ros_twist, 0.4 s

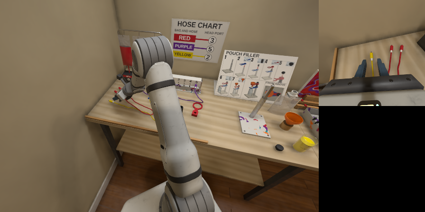R 725 87 68, 58 50 -64, 66 -75 1, 32. Base. Camera -1 117 649, 65 -29 -70, -41 -91 0

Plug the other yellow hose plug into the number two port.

twist: {linear: {x: 0.002, y: 0.004, z: -0.012}, angular: {x: 0.01, y: 0.00, z: 0.01}}
gripper: {position: 0.032}
cmd_vel: {linear: {x: 0.000, y: 0.000}, angular: {z: 0.000}}
